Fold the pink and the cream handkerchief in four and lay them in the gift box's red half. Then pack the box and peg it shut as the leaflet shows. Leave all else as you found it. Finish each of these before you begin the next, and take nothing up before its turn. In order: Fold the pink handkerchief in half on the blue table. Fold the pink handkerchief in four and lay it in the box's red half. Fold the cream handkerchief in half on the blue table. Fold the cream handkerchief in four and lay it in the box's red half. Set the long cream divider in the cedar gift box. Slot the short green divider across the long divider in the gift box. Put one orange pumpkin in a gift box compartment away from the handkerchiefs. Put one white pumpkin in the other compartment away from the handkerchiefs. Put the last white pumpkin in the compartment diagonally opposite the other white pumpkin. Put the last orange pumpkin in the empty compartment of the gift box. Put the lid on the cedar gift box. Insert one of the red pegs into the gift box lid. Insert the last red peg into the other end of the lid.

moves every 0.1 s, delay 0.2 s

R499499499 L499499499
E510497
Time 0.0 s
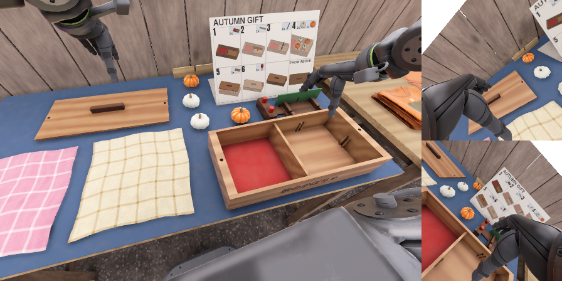C553 R567569334500600500465500594081t513490603i518589604m503590605r489590602l476588586e610503250 L447551341500600500535500406081t513510603i518411604m503410605r489410602l476412586e408504258 E480552

E533489
E560481
R500499498 E574476
E567479
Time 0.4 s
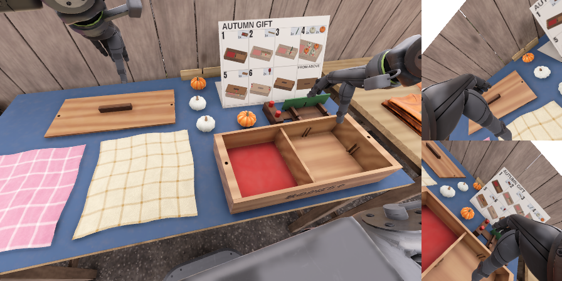C552 R571568333500600500471500596081t513490603i518589604m503590605r489590602l476588586e610503246 L451551346500600500529500404081t513510603i518411604m503410605r489410602l476412586e408504266 E487550

hold
hold
hold
hold
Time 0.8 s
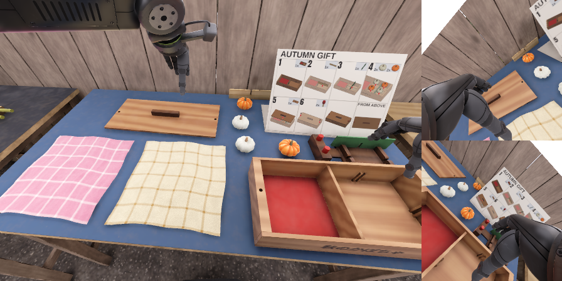C545 R595569311500600500496500600081t513490603i518589604m503590605r489590602l476588586e610503218 L482551355500600500504500400081t513510603i518411604m503410605r489410602l476412586e420504288 E500546

L499500498
hold
hold
L499499499 B500501500
B498506499
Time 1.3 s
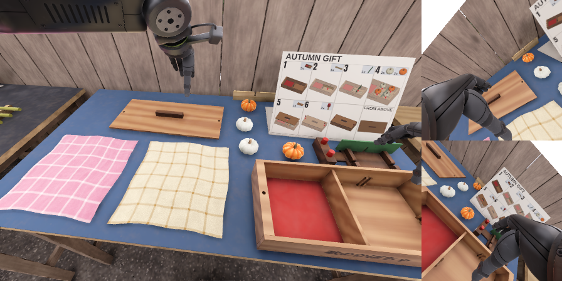C545 R597569309500600500498500600081t513490603i518589604m503590605r489590602l476588586e610504215 L485552355500600500502500400081t513510603i518411604m503410605r489410602l476412586e421504290 E500546

B495514498
B492522497
B490530496
B488538494
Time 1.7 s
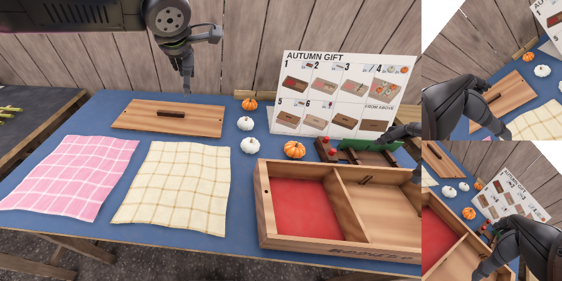C545 R592569307500600500499500600081t513490603i518589604m503590605r489590602l476588586e606503213 L480551353500600500502500400081t513510603i518411604m503410605r489410602l476412586e417504289 E500546

B485544493
B483550493
B482555492
B480560491
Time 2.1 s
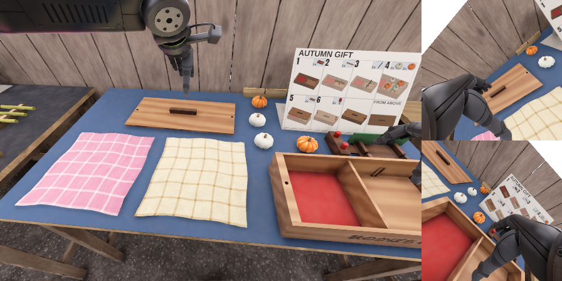C546 R590572305500600500502500600081t513490603i518589604m503590605r489590602l476588586e600507211 L481555356500600500498500400081t513510603i518411604m503410605r489410602l476412586e414508293 E500546

B479563491
B478566490
B478567490
B478568490
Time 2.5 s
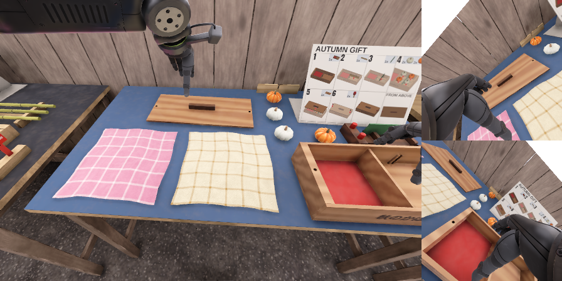C546 R585572300500600500502500600081t513490603i518589604m503590605r489590602l476588586e599507208 L475555350500600500499500400081t513510603i518411604m503410605r489410602l476412586e413508288 E500546

B478567490
B478566490
B479563491
B480559492
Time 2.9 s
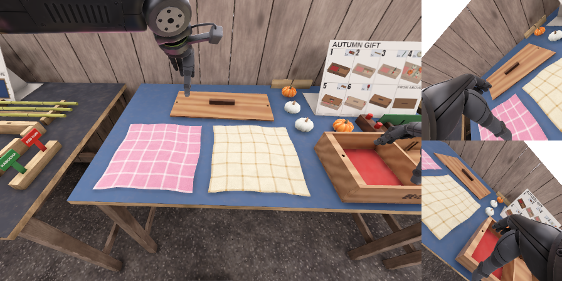C545 R591570305500600500499500600081t513490603i518589604m503590605r489590602l476588586e603504211 L480552352500600500501500400081t513510603i518411604m503410605r489410602l476412586e415505288 E500546

B482555492
B484550492
B486543493
B488536495
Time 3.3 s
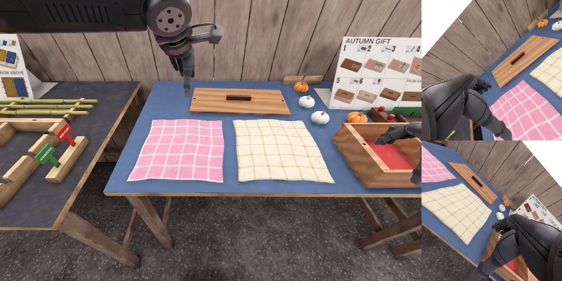C546 R592570305500600500500500600081t513490603i518589604m503590605r489590602l476588586e604504211 L481552353500600500500500400081t513510603i518411604m503410605r489410602l476412586e417505289 E500546

B490529496
B492522497
B495514498
hold
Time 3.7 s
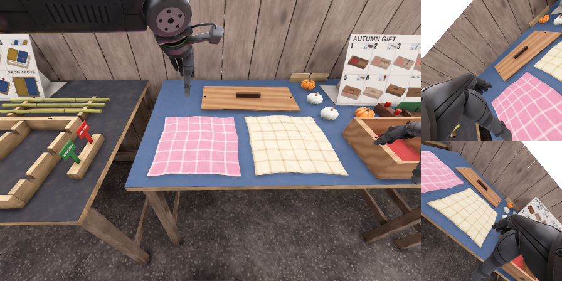C546 R598565304500600500500500600081t513490603i518589604m503590605r489590602l476588586e610500210 L487548352500600500500500400081t513510603i518411604m503410605r489410602l476412586e423501288 E500546

hold
hold
hold
hold
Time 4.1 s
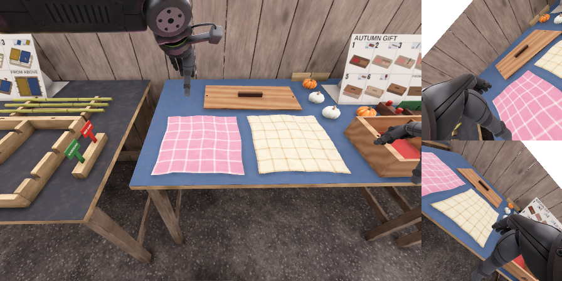C546 R599568303500600500500500600081t513490603i518589604m503590605r489590602l476588586e611502209 L489550352500600500500500400081t513510603i518411604m503410605r489410602l476412586e423503288 E500546

hold
hold
hold
hold
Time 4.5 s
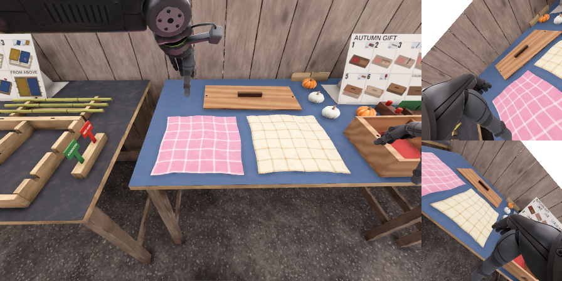C546 R598568303500600500500500600081t513490603i518589604m503590605r489590602l476588586e610502209 L488550351500600500500500400081t513510603i518411604m503410605r489410602l476412586e423503287 E500546

hold
hold
R497499501r500499500l500499501 L498500500r500502500l500501501
R494499504t500507502i500497501m500498500r500497500l500498501e505504506 L497502502t500493502i500503501m500502500r500503500l500502501
R489500509t500502501i500498501r500498500l500499501e510507512 L495504505t500498501i500502501r500502500l500501501
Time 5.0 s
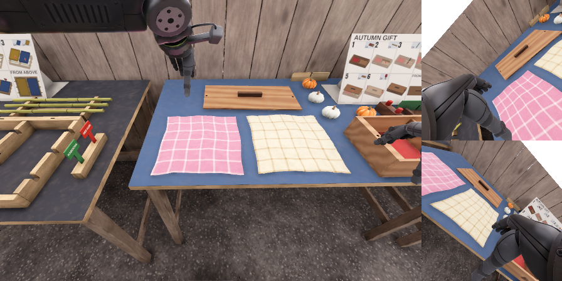C546 R598568303500600500500500600081t513490603i518589604m503590605r489590602l476588586e610502209 L488550351500600500500500400081t513510603i518411604m503410605r489410602l476412586e423503287 E500546

R484500514t500507502i500496501m500498500r500496500l500498501e514509518 L493506508t500493502i500504501m500502500r500503500l500502501
R479501519t500517503i500490503m500493501 L491508512t500483503i500510503m500507501
R475501524t500502500i500497500m500495500r500496500 L489511514t500498500i500503500m500505500r500504500
R470502528t500504501i500501500m500499500r500498500l500499500 L487513517t500496501i500499500m500502500l500501500
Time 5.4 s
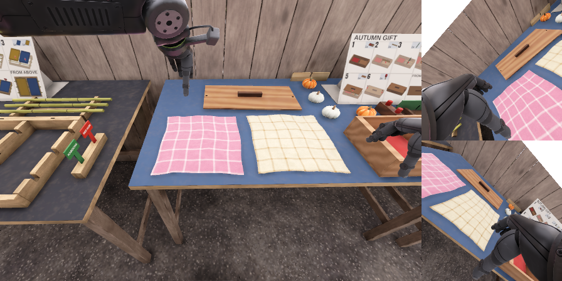C546 R593568309500600500500500600068t513502606i518580607m503585606r490585602l477583588e613504215 L486553355500600500500500400069t513498606i518420607m503415606r490414602l477417588e422505288 E500546

R466502532t500510500i500497500m500498500r500497500l500499501 L485515519t500508498i500494498m500500499l500501501
R463503535t500497499i500500499m500498500 L485516520t500503499i500500499r500502500
R462503537t500503500i500498500m500497500r500497500l500499500e490491557 L484517521t500495501i500505501m500503500r500503500l500501500
R460505538t500490498i500504499m500499500e491497558 L484518521t500501499i500497499r500502500
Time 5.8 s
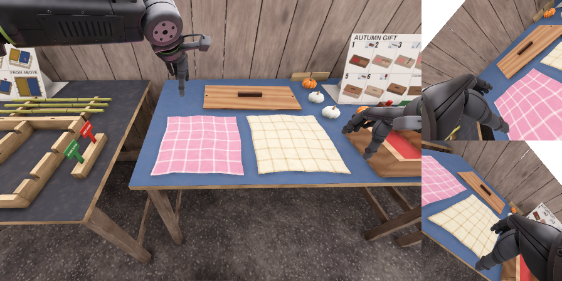C546 R583569319500600499501501600061t513507607i518579607m503582606r490582602l477581589e612500231 L481558361500600500500500400073t513502605i518418606m503417605r490417602l477418589e421509291 E500546

R460505539t500497498i500498499m500496499r500497500l500499501e489502559 L484520522t500499499i500496498m500505500r500504500l500501501
R460506540i500498499l500499501e489507558 L484520521i500495498l500501501
R460506540t500502499i500497499m500496500r500496500l500498501e488513558 L485521521t500499499i500500498m500504500r500504500l500503501
R460508540t500504500i500498500e488518557 L485521521501501500500t500499500i500502499m500501500r500501500l500502501
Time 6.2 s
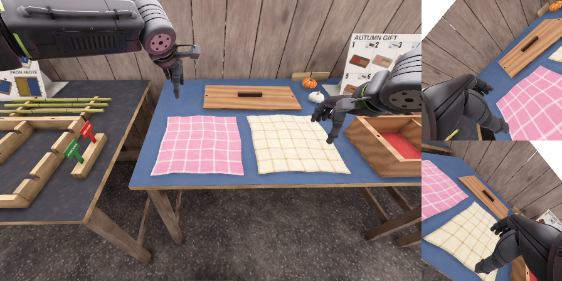C546 R569571333501600499500501600066t513500605i518578605m503579605r490579602l477580590e609499251 L476564369500600499500499400068t513501605i517420607m503421605r490421602l477420590e420514293 E500546

R460509540t500515500i500493500m500495500r500497500l500497501e486521555 L485521521t500489501i500499500m500503500r500501500
R461510540t500504500i500497500m500499500r500498500e483524554 L486522520t500498500i500497499r500502500l500502501
R461511540t501513500i500492500m500496500r500497500l500497501e480526551 L486523519t500497500i500502499m500504500r500504500l500503501
R462512540501501500500t500496500i500499500m500498500e473521548 L487524518t500500499i500507499l500503501
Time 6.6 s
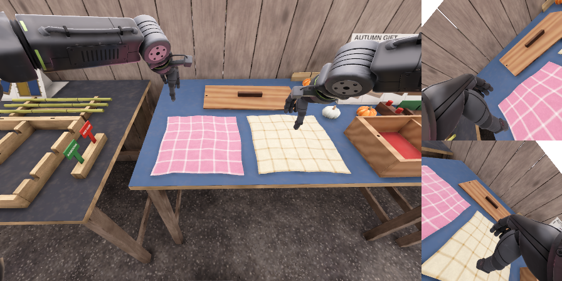C546 R554574349500600499500501600052t513509604i518573605m503575605r490575602l477577591e604506270 L471573377500600500499500400061t513495605i517418607m504425605r490424602l477423591e420520296 E500546

R463514539t500498500i500498500m500497500r500498500l500497501e468519545 L487525517t500497499m500504500r500504500l500503501
R463515539m500498500r500498500e469526543 L487526516t500499500i500503499m500501500r500502500l500502500
R464517538t500501500i500498500m500497500r500497500l500497500e478547543 L488526516t500490500i500501500m500505500r500504500l500504500
R473515529t500504500m500499500r500497500e488549533 L489527515t500497500m500502500r500502500l500501500
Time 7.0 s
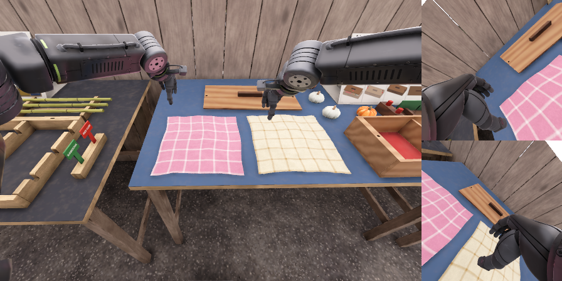C546 R541579363501600499501501600051t513508605i518571605m504572605r490573602l477574592e594513286 L466582383500600500499500400054t513494604i517426605m504428605r490428602l477427592e421526299 E500546

R487509516501500501500t501513499i500493500m500497500e495534519 L491526514i500504500m500502500r500502500l500501500
R496503505t500499500i500499500m500499500e499515507 L494518508
Rt500497500i500501500 L497508502
Li500502500
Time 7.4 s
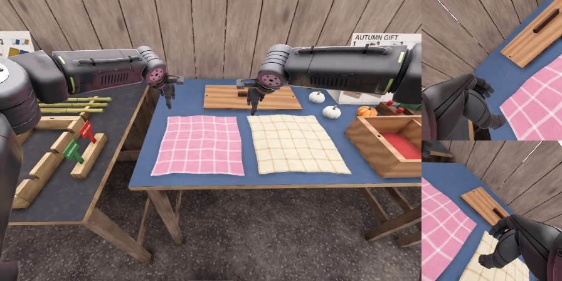C546 R533590368500600499501501600040t513516604i518566605m504570605r490570602l477572592e588533293 L461598387500600500499500400048t513490604i517429605m504430605r490430602l477428592e420540301 E500546

hold
hold
hold
hold
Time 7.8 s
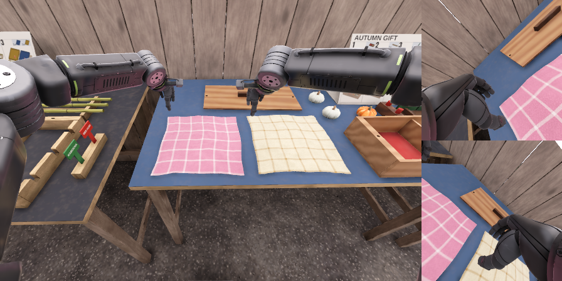C546 R536583369500600500501500600047t513510605i518569605m504570605r490570602l477572592e591526294 L463591388500600500499500400048t513490604i517431605m504430605r490430602l477428592e423532302 E500546

L500498498
R500499498 L500498498
R500499498
hold
hold
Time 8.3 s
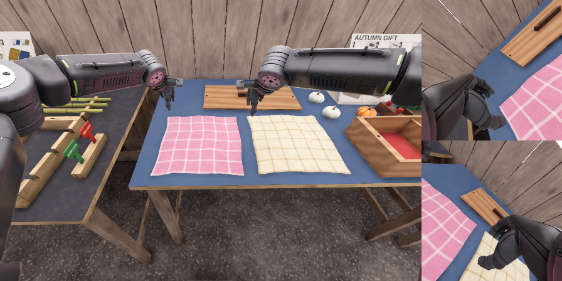C546 R536583369500600500501500600047t513510604i518569605m504570605r490570602l477572592e591526294 L463591388500600500499500400048t513490604i517431606m504430605r490430602l477428592e423532301 E500546

hold
R502499499 L500499498
R505498498501499499500
R511496497501497499500e505495495
R517494496501496498500e508490490
R524492495502495498500e511486486
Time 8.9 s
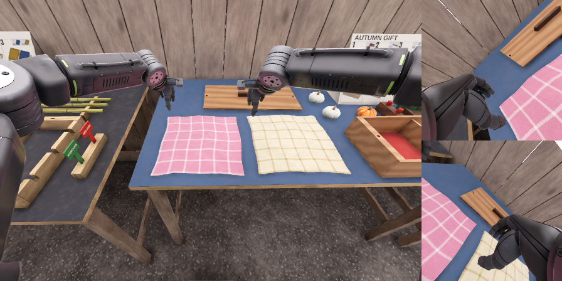C546 R538582368501600501500499600047t513510604i518569605m504570605r490570602l477572592e593525293 L463591388500600500499500400048t513490604i517431606m504430605r490430602l477428592e423532301 E500546

R530492493502494498500e515485482
R537491490503493498500e520483476
R542490486503492499500e523482471
R546490482503492500500e525483466
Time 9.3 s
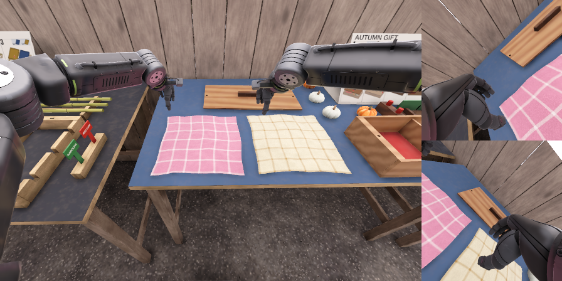C546 R548579367503600503493497600047t513510604i518569605m504570605r490570602l477572592e598519286 L463590388500600500499500400048t513490604i517431606m504430605r490430602l477428592e423532301 E500546

R548491478504491502500e527485461
R548492474505491504500e529488456
R546494469507491507500e530493451 L500499499
R541497465509491510500e531500448
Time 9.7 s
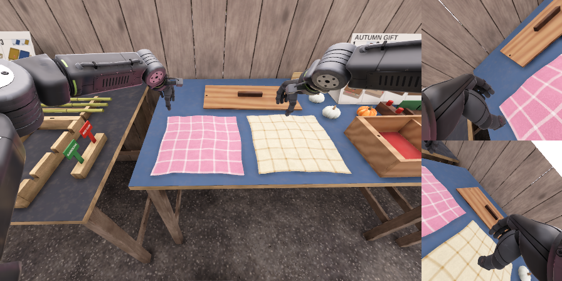C546 R564577360500600509482491598047t513510604i518569605m504570605r490570602l477572592e608514272 L463591388500600500499500400048t513490604i517431606m504430605r490430602l477428592e423532301 E500546

R533499463511492514500e531508447
R522501462513492518500e530517448
R511502463516494521500e528526450
R502502466518497525500e525534455
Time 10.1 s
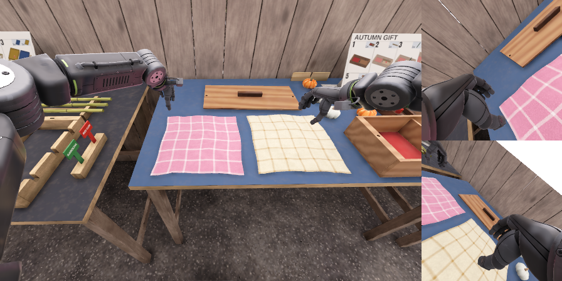C546 R576576348483596521475475594047t513510604i518569605m504570605r490570602l477572592e619515253 L463590388500600500499500400048t513490604i517431606m504430605r490430602l477428592e423532302 E500546

R495503470516501529500e522540461
R493504476512506535500e519544468
R495507485506510539500e515550479
R503512498500512537500e512556488
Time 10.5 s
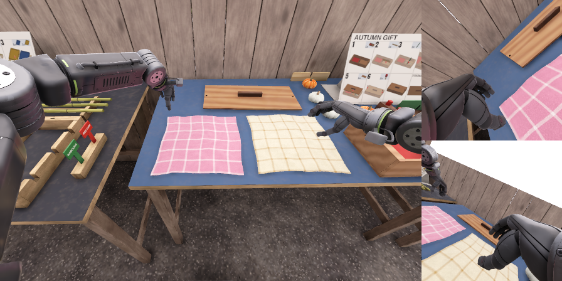C546 R576576339453579539488450586047t513510604i518569605m504570605r490570602l477572592e627528238 L463590388500600500499500400048t513490604i517431606m504430605r490430602l477428592e423532302 E500546

R511517514495511530500e508560500 Le501500501
R514521530492508519500
R509522542490503509500e499556530
R499519548488497501500
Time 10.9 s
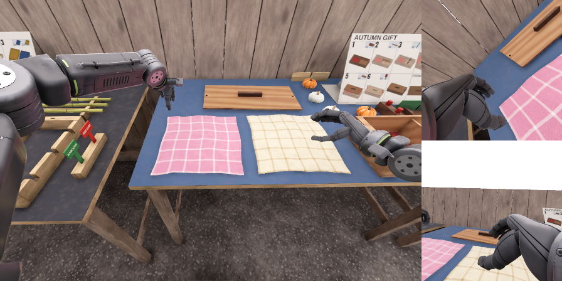C546 R577581342432558545518454587047t513510604i518569605m504570605r490570602l477572592e631547236 L463590388500600500499500400048t513490604i517431606m504430605r490430602l477428592e423532302 E500546

R484512550488490497500e485539557
R469506549488485494500e479526565
R453502546488481492500e472512572
R437503544486479490500e462502579
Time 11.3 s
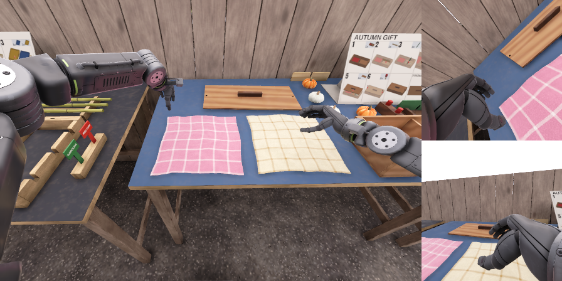C546 R573587359428563531511467594047t513510604i518569605m504570605r490570602l477572592e626563253 L463591388500600500499500400048t513490604i517431606m504430605r490430602l477428592e423532302 E500546

R427508540483481487500e453493580
R424514535482486483500e446483576
R429518529483492479500e442478567
R437516525486497476500e440473557
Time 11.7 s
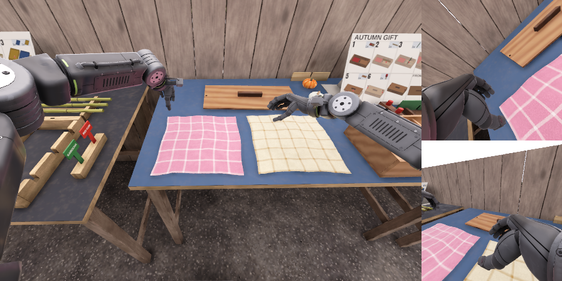C546 R550590373434575501485486598047t513510604i518569605m504570605r490570602l477572592e612562280 L463591388500600500499500400048t513490604i517431606m504430605r490430602l477428592e423532301 E500546

R447512523489501474500e438471548
R457504522493504473500e439470539
R467497520497506474500e442470530
R475490519501507475500e445471524
